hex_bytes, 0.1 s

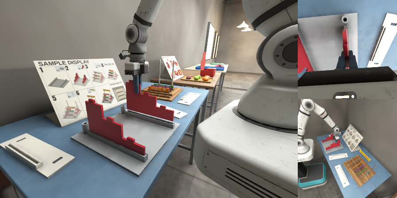R -48 157 580, 0 100 0, 52 0 85, 8. Base. Camera 1100, 0 32 95, 100 -1 0

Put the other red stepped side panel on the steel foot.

8007FE81D7FF7E2800FFF800800800
